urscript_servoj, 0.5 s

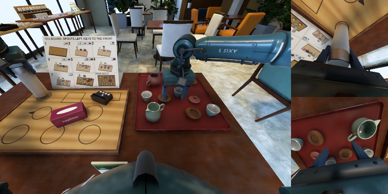R joints 108 32 -105 99 -76 83 -121, 461 -122 857, -1 -1 -100, -7 100 -1, 74. L joints 114 64 -110 63 -92 78 -151, 554 566 919, 31 18 -93, -50 86 0, 57. Torso joints 245. Base. Head 0 43. Camera 112 1 1179, 73 0 -68, 0 -100 0
servoj([1.8769, 0.5667, -1.8285, 1.7198, -1.3236, 1.4558, -2.1079]) # right
rq_move(83) # right
servoj([1.9943, 1.1155, -1.9186, 1.1082, -1.6005, 1.3623, -2.6367]) # left
rq_move(123) # left
set_torso([0.245])
set_base([0.000, 0.000, 0.0000])
set_head([0.0017, 0.7488])

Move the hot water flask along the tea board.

servoj([1.8764, 0.5652, -1.8287, 1.7181, -1.3236, 1.4561, -2.1081]) # right
servoj([1.9549, 1.1353, -1.9212, 1.1334, -1.6068, 1.3085, -2.6295]) # left
rq_move(69) # left
set_base([0.000, 0.000, -0.0001])
set_head([-0.0013, 0.7467])
